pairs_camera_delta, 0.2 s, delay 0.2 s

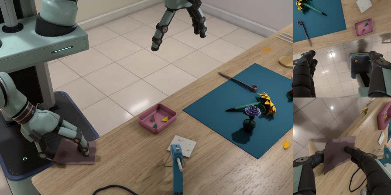R -213 163 970, 58 64 51, 82 -45 -36, 55, tips 0 -51 179, 15 15 178, -15 39 178. L 105 -196 1077, -1 78 62, -84 33 -43, 152, tips 0 92 177, 15 -91 178, -15 -91 178. Camera 745, 1 -78 -62

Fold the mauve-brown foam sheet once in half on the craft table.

R: position x=+2 y=+0 z=+0 rotation rx=+0.2 ry=-3.4 rz=+4.3 grip=-8 thumb thumb_x=+0 thumb_y=+6 thumb_z=-2 index index_x=+0 index_y=-2 index_z=-1 middle middle_x=+0 middle_y=+0 middle_z=+0 | L: position x=+0 y=+0 z=+0
